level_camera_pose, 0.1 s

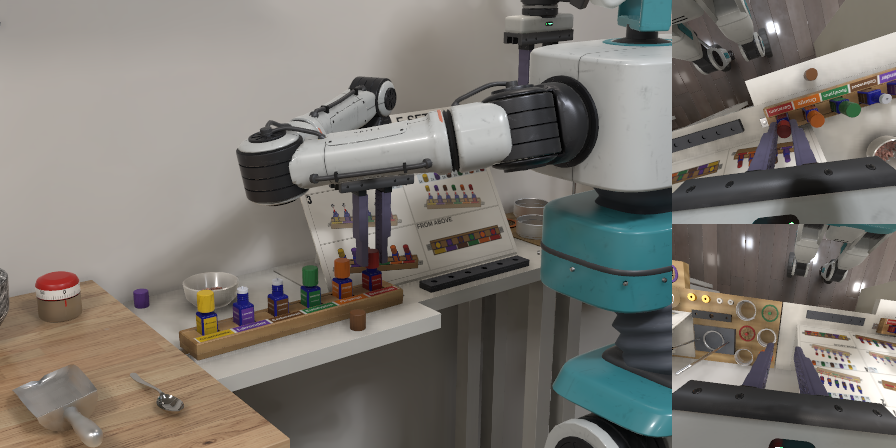R 363 292 1693, 0 100 0, -84 0 -55, 38. L 50 484 1417, 0 100 0, -90 0 -43, 23. Base. Camera 554, -1 29 96, 100 2 0
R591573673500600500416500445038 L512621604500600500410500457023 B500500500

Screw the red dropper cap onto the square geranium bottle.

L512621604500600500409500459000
